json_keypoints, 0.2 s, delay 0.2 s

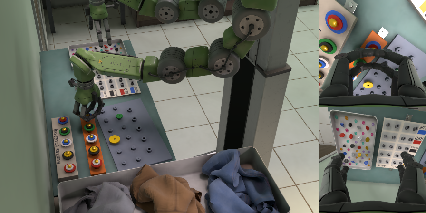R 395 -418 164, 0 0 -100, 0 100 0, 126, tips 18 -74 147, 18 74 147, -18 74 147, -18 -74 147. L 551 -73 38, 1 0 -100, -89 -46 -1, 0, tips 18 6 129, 18 -4 129, -18 -5 130, -18 5 130. Base. Camera 803 1208 1174, -30 -70 -65, -92 38 0
{"right": {"points": [395.2, -418.4, 284.3, 395.0, -491.4, 164.3, 395.0, -345.3, 164.4], "thumb": [18.4, -73.9, 146.7], "index": [18.4, 73.7, 146.7], "middle": [-18.4, 73.7, 146.7], "ring": [-18.4, -73.7, 146.7]}, "left": {"points": [549.7, -73.1, 157.9, 541.7, -77.8, 37.9, 559.4, -68.6, 38.0], "thumb": [18.2, 6.1, 128.7], "index": [18.4, -4.2, 128.7], "middle": [-18.4, -5.5, 129.8], "ring": [-18.4, 4.8, 130.2]}, "base": [0.0, 0.0, 0.000]}

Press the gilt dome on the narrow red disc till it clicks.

{"right": {"points": [394.3, -418.8, 284.0, 394.2, -491.8, 164.0, 394.2, -345.7, 164.1], "ring": [-18.4, -73.6, 146.7]}, "left": {"points": [545.4, -69.2, 135.1, 537.0, -73.8, 15.1, 555.1, -64.4, 15.2], "thumb": [18.2, -5.8, 121.2], "index": [18.4, 13.4, 116.5], "middle": [-18.4, 15.2, 114.8], "ring": [-18.4, -15.6, 114.3]}}
